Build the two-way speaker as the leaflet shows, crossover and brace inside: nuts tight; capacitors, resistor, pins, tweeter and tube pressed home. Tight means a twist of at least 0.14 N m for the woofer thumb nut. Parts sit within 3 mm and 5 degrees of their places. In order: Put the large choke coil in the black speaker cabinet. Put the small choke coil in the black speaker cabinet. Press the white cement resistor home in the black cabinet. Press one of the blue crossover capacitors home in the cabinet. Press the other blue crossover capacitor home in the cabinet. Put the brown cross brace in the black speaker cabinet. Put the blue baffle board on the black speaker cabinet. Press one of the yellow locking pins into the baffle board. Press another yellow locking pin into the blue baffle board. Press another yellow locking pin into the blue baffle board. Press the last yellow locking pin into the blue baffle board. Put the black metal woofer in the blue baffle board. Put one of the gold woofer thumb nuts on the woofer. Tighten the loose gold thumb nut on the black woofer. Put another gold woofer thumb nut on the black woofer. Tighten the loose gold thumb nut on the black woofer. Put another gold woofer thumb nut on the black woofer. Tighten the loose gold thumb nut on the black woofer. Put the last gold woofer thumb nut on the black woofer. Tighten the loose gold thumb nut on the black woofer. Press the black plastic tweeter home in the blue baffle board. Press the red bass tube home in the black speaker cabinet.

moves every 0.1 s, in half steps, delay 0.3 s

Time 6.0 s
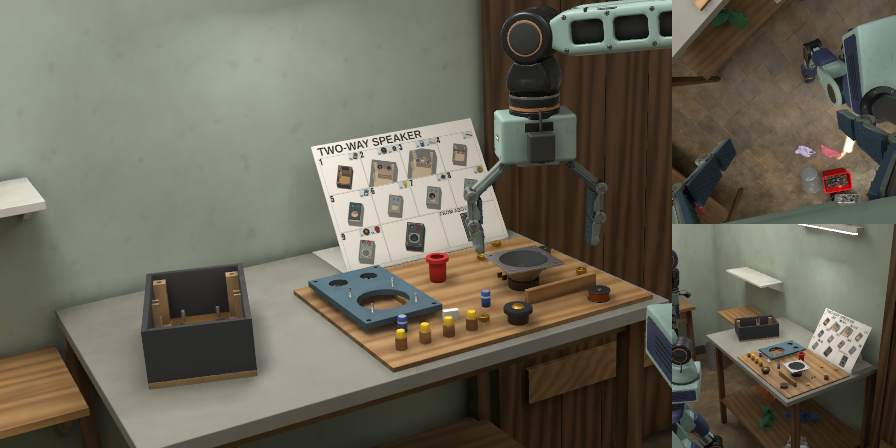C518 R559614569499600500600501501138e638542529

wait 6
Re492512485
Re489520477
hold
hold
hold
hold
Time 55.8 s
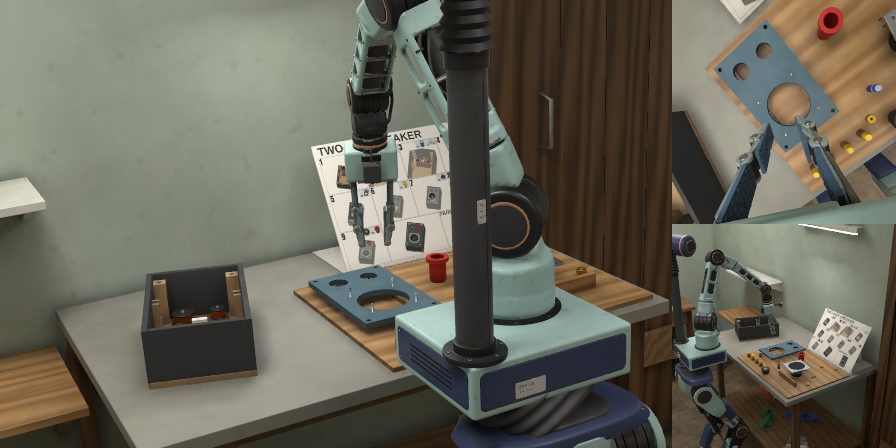C518 R515653708500598518600500500036e525532624

R620512508506506497500
R614528508506506497500
R602554508506506499500
R584574507506504499500
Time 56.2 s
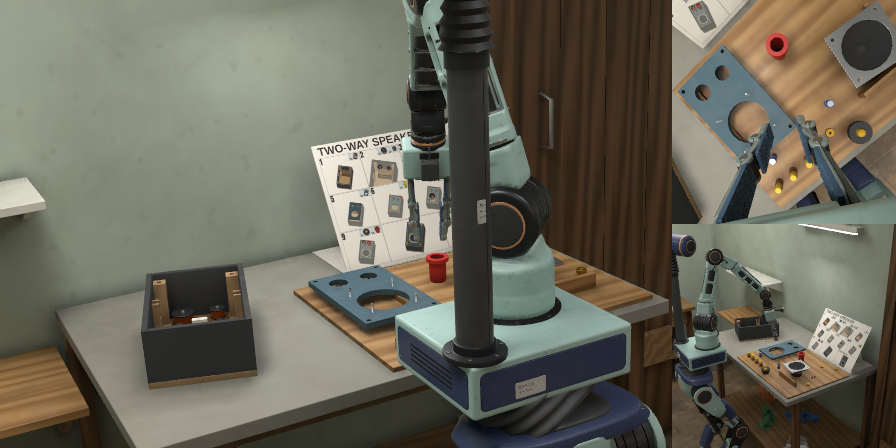C518 R542653709501597523600500496036e536529625

R555582506504502497500
R527576504
R508558503
R502538500
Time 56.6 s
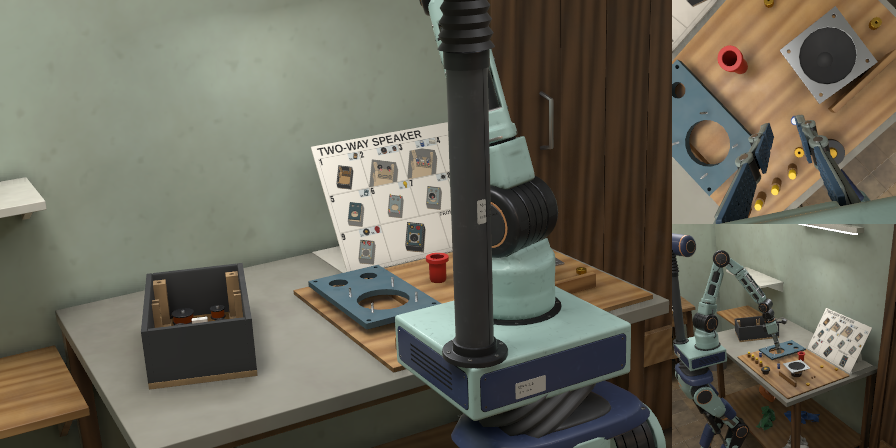C518 R559665710502597525600500493036e539531635

R498516498
hold
hold
hold
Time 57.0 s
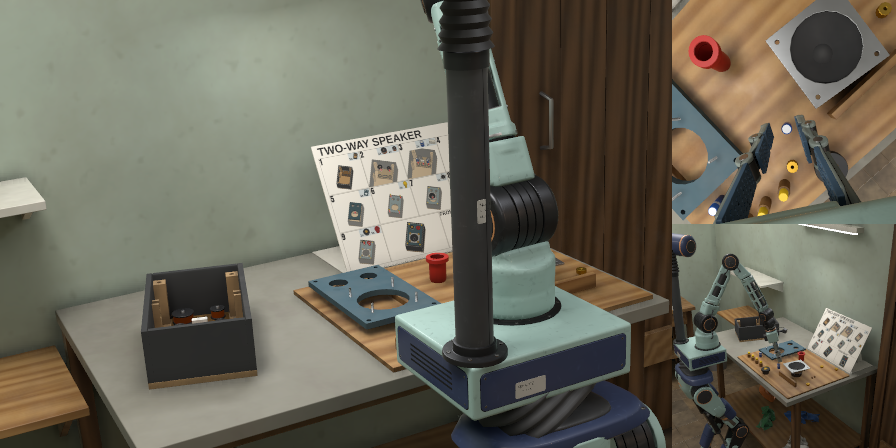C518 R561676710503597526600499493036e541535647

R500508500
R502518498
R502530498
R502536500
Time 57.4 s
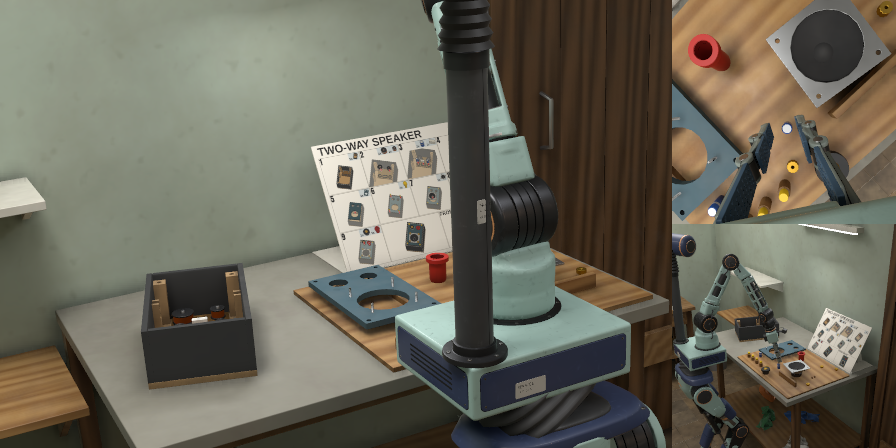C518 R561677710503597526600499493036e541535647

R502530502
R500520500
hold
R500502500
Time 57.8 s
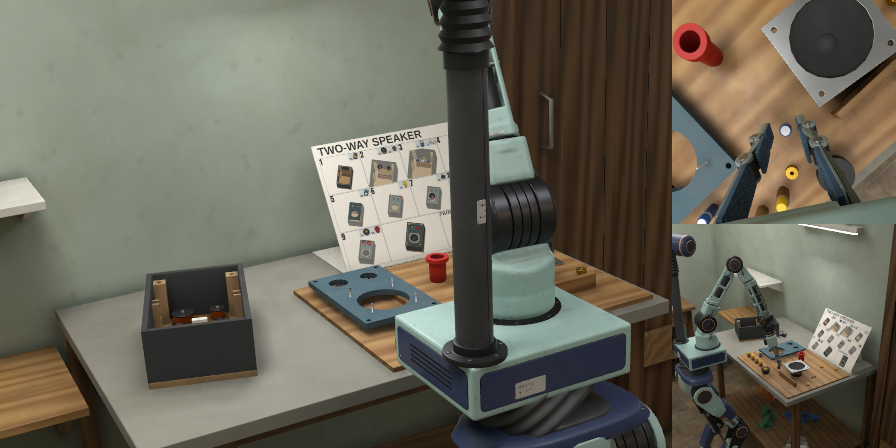C518 R562683710503597525600499493036e545537652

hold
R500500500500502500471
hold
R500500500
hold
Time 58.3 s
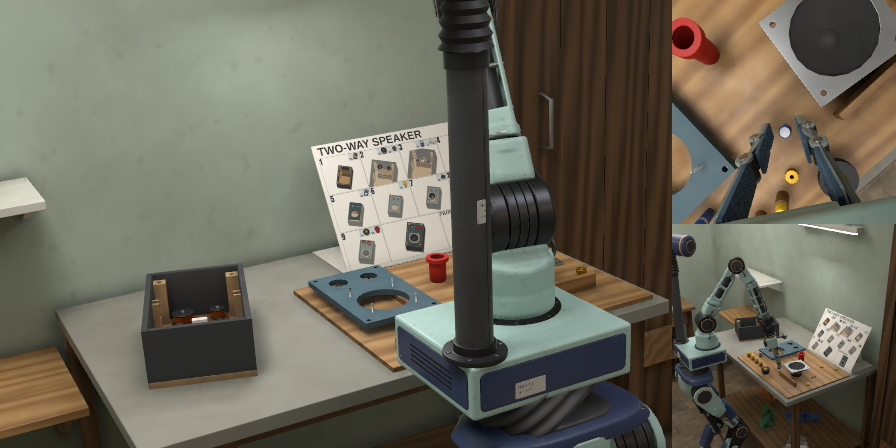C518 R561685710503597526600499493036e547538654

hold
hold
hold
hold
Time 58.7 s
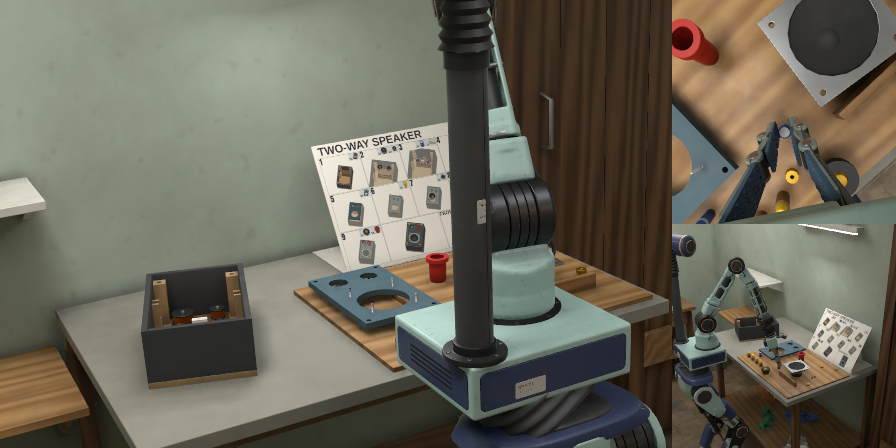C518 R561685710503597526600499492017e547539654

R498486500
R492468499500498500500
R471448496500494500500
R445436496500490500500
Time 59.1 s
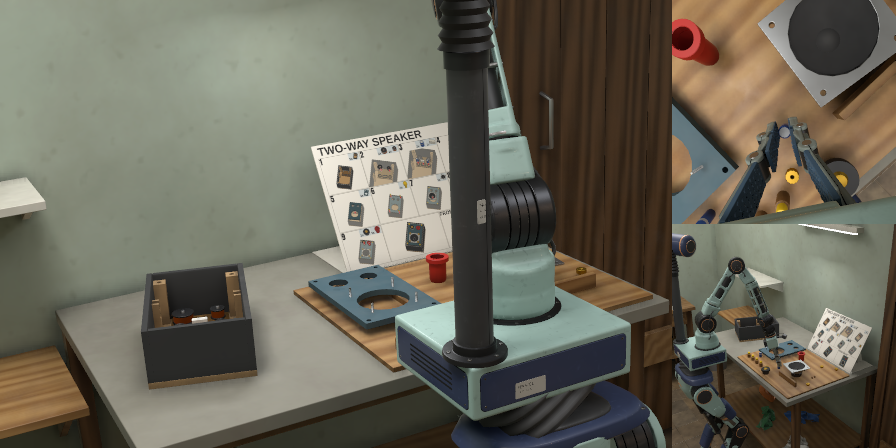C518 R561684710503597526600499492016e546538653

R414440494500488500500
R394454492500484498500e443488437
R380466492500482498500e446496447
R376472491498480500500e456500456
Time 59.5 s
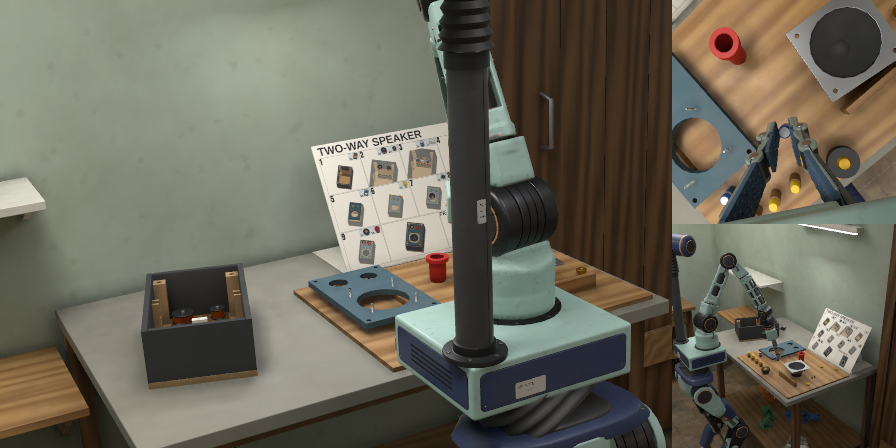C518 R553673709501596526600500498016e539534643

R378478493498480500500
R378482493500480502500
R378482493500480502500
R374480491500480502500
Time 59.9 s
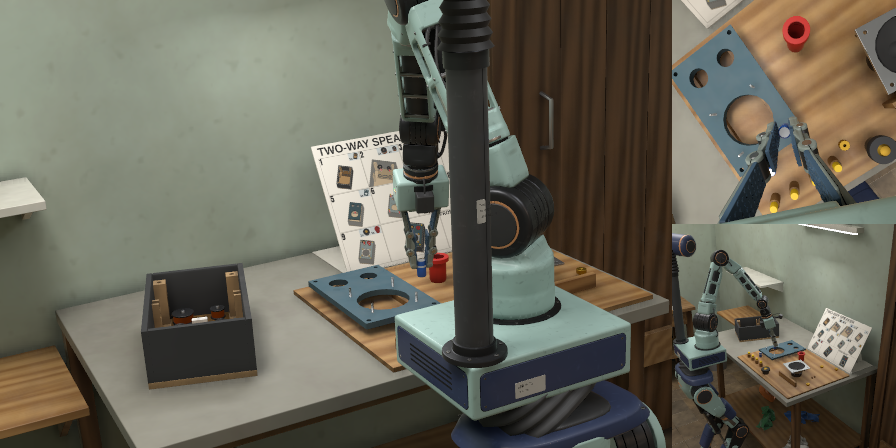C518 R524665708498597526599499513016e526533629

R376480493500480502500
R380482492500480502500e459516481
R378482493500480502500
R378482493500480500500
